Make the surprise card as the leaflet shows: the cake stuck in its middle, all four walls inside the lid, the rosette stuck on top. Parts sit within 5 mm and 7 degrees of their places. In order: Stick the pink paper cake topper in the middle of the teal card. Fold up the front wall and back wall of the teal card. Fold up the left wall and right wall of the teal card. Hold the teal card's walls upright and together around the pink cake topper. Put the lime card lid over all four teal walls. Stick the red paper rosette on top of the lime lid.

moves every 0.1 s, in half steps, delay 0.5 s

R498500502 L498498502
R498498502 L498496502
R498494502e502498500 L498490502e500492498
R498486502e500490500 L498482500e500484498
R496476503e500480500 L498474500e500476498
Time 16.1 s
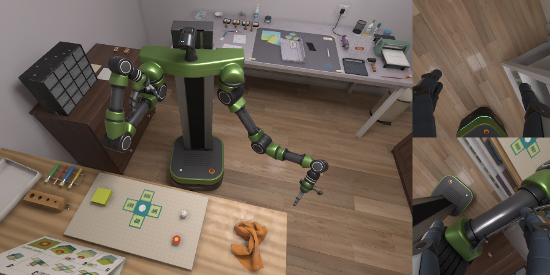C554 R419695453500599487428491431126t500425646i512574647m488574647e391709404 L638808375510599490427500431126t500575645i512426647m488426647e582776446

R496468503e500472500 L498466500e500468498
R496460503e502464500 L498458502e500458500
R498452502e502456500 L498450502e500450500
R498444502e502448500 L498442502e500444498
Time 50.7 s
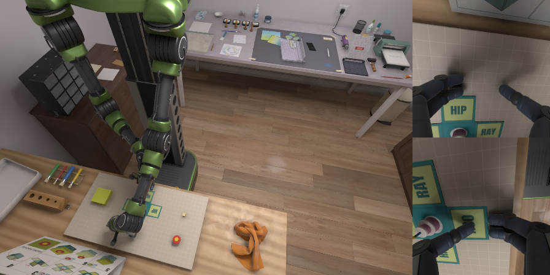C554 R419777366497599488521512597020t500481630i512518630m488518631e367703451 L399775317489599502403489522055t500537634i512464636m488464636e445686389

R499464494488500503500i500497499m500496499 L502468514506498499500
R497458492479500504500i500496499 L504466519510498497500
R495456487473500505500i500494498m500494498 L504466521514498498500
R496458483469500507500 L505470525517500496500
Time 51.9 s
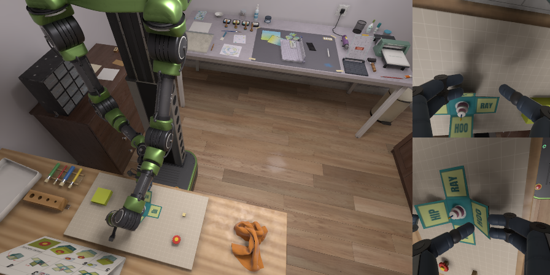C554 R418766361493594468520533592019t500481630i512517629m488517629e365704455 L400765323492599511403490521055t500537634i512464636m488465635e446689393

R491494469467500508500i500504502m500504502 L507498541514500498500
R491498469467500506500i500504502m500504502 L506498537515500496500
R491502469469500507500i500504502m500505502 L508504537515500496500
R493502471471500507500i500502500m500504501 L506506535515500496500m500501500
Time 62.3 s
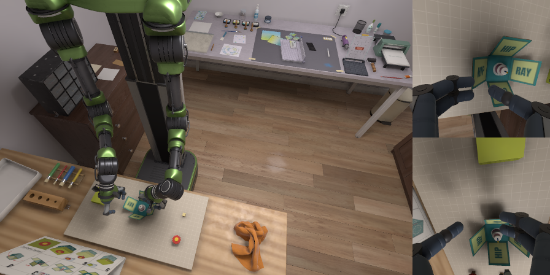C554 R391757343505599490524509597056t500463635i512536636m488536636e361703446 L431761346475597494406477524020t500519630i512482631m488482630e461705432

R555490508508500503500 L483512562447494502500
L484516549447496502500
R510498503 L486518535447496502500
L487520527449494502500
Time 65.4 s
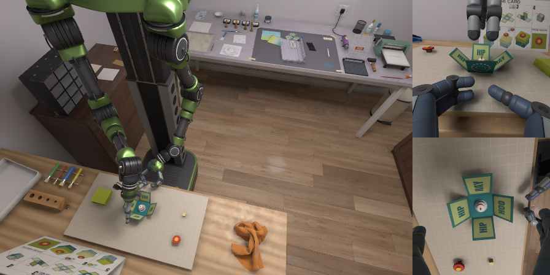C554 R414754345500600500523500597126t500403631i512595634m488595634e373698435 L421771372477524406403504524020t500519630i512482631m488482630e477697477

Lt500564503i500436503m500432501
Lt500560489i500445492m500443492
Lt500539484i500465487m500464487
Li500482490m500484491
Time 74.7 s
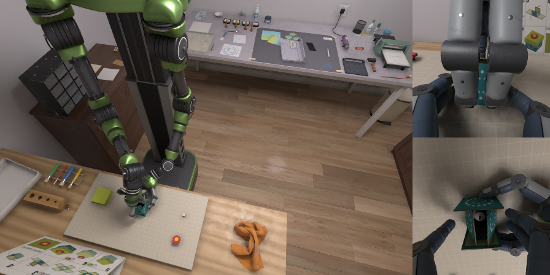C554 R414766345500600500523499597092t500443645i512552647m488552647e373697435 L415772349479524405403505523063t500541645i512461647m488461647e467703460

R369500535494500479500
R369502535494500479500
R375504534496500483500
R385508533495500487500
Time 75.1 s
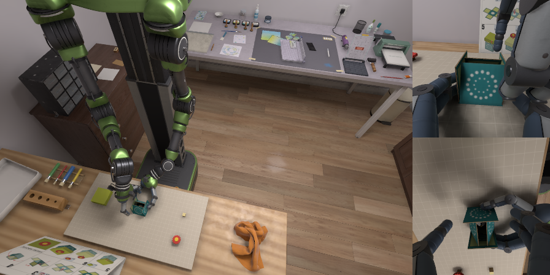C554 R404760348506600499523500597099t500441645i512557647m488557647e365701442 L415772349478524405403505523063t500541645i512461647m488461647e467703460

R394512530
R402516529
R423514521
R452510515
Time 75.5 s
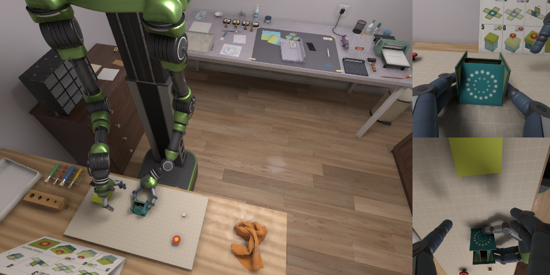C554 R384760353518598496522500597099t500441645i512557647m488557647e356705456 L415772349478524405403505523063t500541645i512461647m488461647e467703460

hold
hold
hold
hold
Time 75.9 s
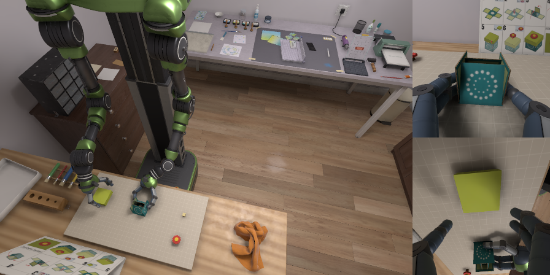C554 R366762358524597495522500598099t500441645i512557647m488557647e353705464 L415772349479524405403505523063t500541645i512461647m488461647e467703460

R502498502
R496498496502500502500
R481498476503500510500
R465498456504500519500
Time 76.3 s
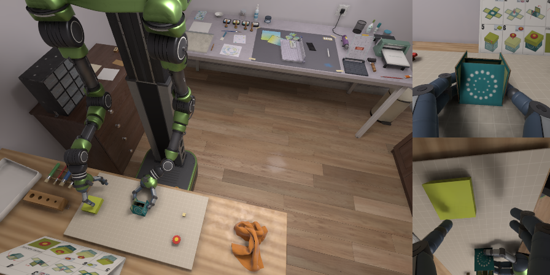C554 R360763359524597494522500597099t500441645i512557647m488557647e353705466 L415772349479524405403505523063t500541645i512461647m488461647e467703460

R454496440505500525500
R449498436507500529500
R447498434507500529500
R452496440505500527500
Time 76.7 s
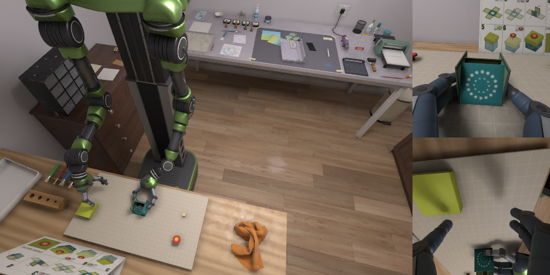C554 R360763359523597495522500597099t500441645i512557647m488557647e353705466 L415772349479524405403505523063t500541645i512461647m488461647e467703460

R468496460504500519500
R484496480
hold
R498498500
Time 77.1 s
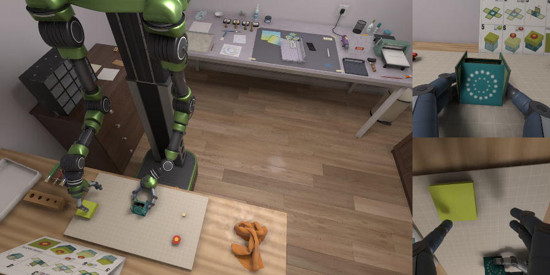C554 R353763351512599498522500597099t500441645i512557647m488557647e353705456 L415772349479524405403505523063t500541645i512461647m488461647e467703460

hold
hold
hold
R496516500495502489500
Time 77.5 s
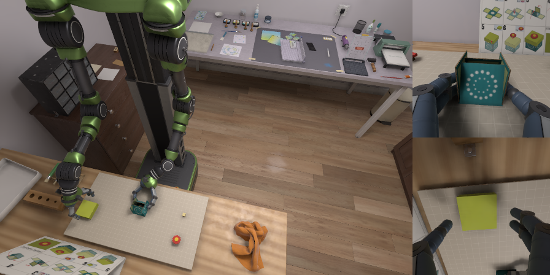C554 R347763343501600501522499598099t500441645i512557647m488557647e352703447 L415772349479524405403505523063t500541645i512461647m488461647e467703460

R492530497494504479500
R492538499494504479500
R494534499
R498532500
R500528500
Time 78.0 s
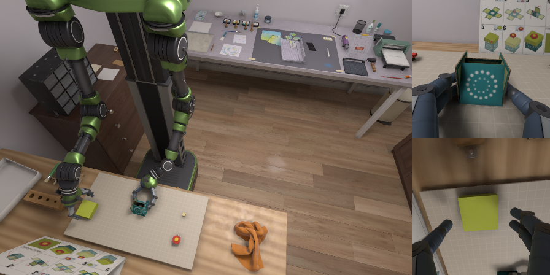C554 R347763343500600501522499597099t500441645i512557647m488557647e352703446 L415772349479524405403505523063t500541645i512461647m488461647e467703460

R502520500
hold
hold
hold
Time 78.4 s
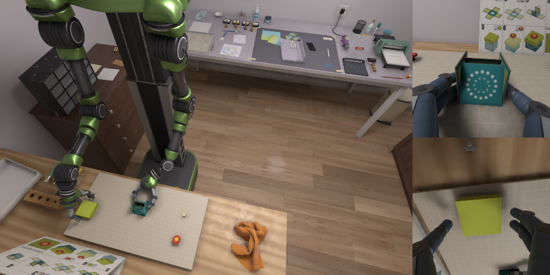C554 R346768343510600498524500597099t500441645i512557647m488557647e351703447 L415772349479524405403505523063t500541645i512461647m488461647e467703460

hold
Rt500506500i500496499m500496499
hold
Ri500496500m500496500
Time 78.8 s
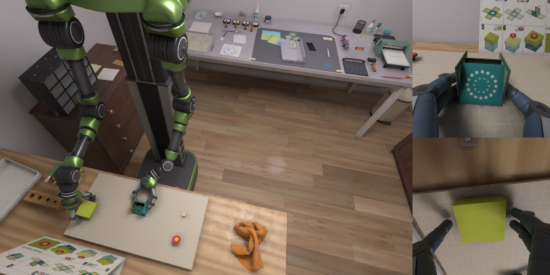C554 R346772342510599498524500597099t500441645i512557647m488557647e351703446 L415772349479524405403505523063t500541645i512461647m488461647e467703460

Rt500506500i500494500m500494500
Rt500506500i500494500m500494500
Rt500506500
R500498502t500506500i500494500m500495500
Rt500505500i500494500m500494500
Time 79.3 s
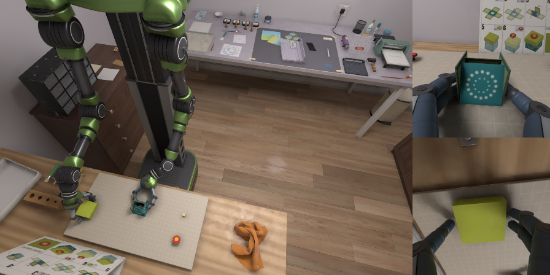C554 R346772342510599498524500597090t500446645i512554646m488553646e351703446 L415772349479524405403505523063t500541645i512461647m488461647e467703460

Rt500505500i500494500
Rt500501500i500499500m500499500
Rt500505500i500497500m500498500
Rt500509500i500495500m500495500
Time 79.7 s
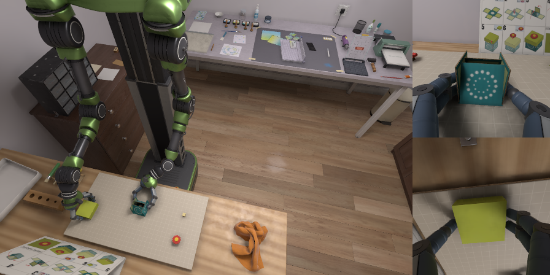C554 R346772342510599498524500597078t500452645i512548646m488548646e351703446 L415772349479524405403505523063t500541645i512461647m488461647e467703460

Ri500494500m500494500
Rt500509499i500493500m500493500
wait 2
R500474502t500508500i500492500
R502450502
R516432502
R536428504
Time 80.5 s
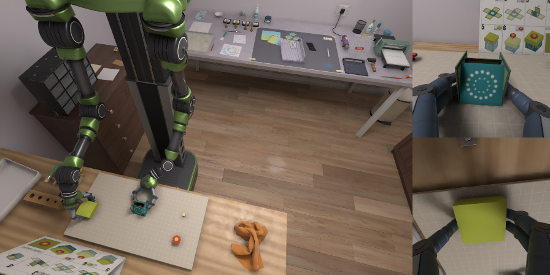C554 R346772342510599498524500597072t500456645i512545646m488545646e351703446 L415772349479524405403505523063t500541645i512461647m488461647e467703460

R570438504500502500500
R598450505
R618460505
R628464507500502500500
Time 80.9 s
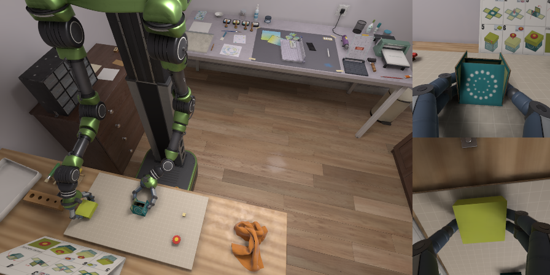C554 R346769342510599497524500597072t500456645i512545646m488545646e351703447 L415772349479524405403505523063t500541645i512461647m488461647e467703460

R630468507
R630470509500504500500
R622478508
R616486507
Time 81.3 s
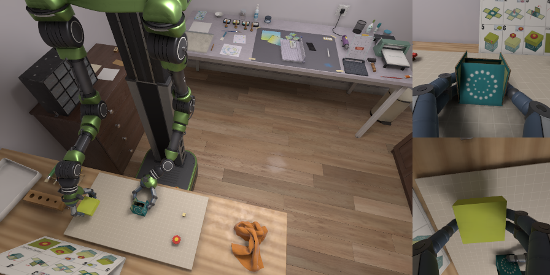C554 R355759343510599497525500597072t500456645i512545646m488545646e353703448 L415772349479524405403505523063t500541645i512461647m488461647e467703460

R608494506
R604498506
R600502505
R600502505
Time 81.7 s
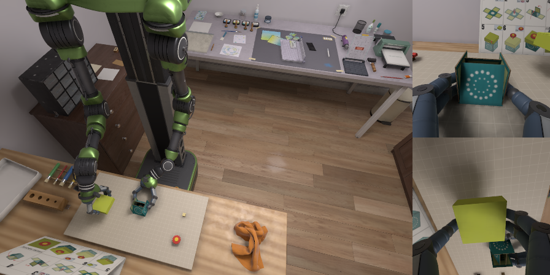C554 R375754343509600497526500597072t500456645i512545646m488545646e357703446 L415772349479524405403505523063t500541645i512461647m488461647e467703460

R600504505
R594504507
R568502506
hold
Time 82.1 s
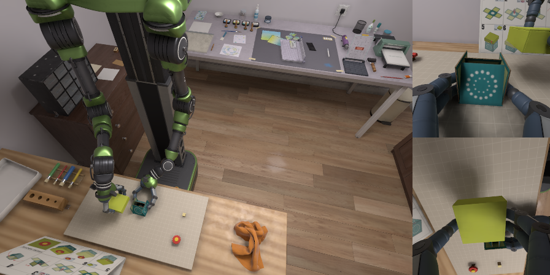C554 R393752344509600497527500596072t500456645i512545646m488545646e362702443 L415772349479524405403505523063t500541645i512461647m488461647e467703460

hold
hold
hold
R500504502500494498500
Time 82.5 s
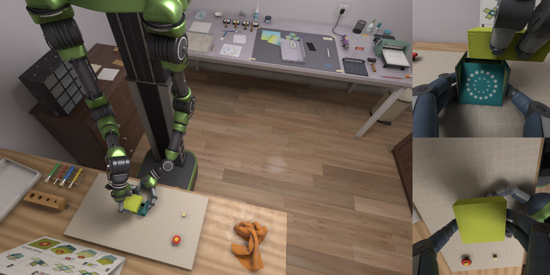C554 R409753344509600497527500596072t500456645i512545646m488545646e368700439 L415772349479524405403505523063t500541645i512461647m488461647e467703460

R500510500500490498500
R500516500
R500518502
R500520502
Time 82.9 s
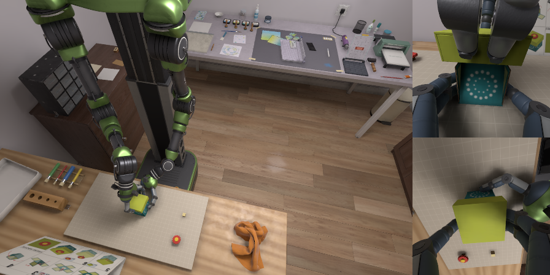C554 R414753345509600497527500596072t500456645i512545646m488545646e370699438 L415772349479524405403505523063t500541645i512461647m488461647e467703460

R500522502
R498524502
R498524502
R498518502
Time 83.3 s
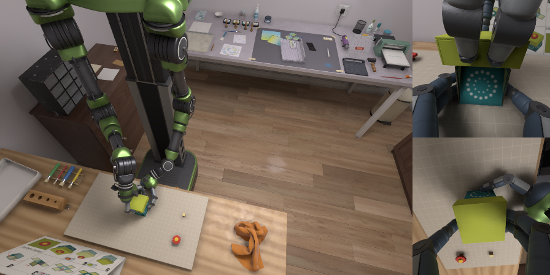C554 R414755344510599498523500597072t500456645i512545646m488545646e369699438 L415772349479524405403505523063t500541645i512461647m488461647e467703460

hold
hold
hold
hold
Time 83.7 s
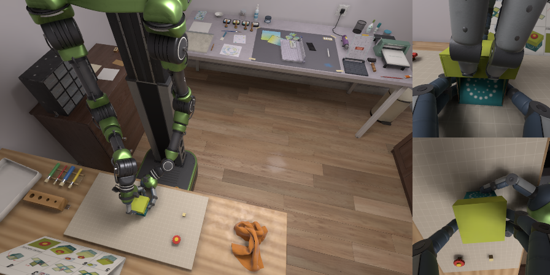C554 R414758344510599498523500597072t500456645i512545646m488545646e369699438 L415772349479524405403505523063t500541645i512461647m488461647e467703460

Lt500493500i500508499m500504499
Lt500503503i500498502m500496502
Lt500519503i500481503m500480502
Lt500529500i500473501m500473501
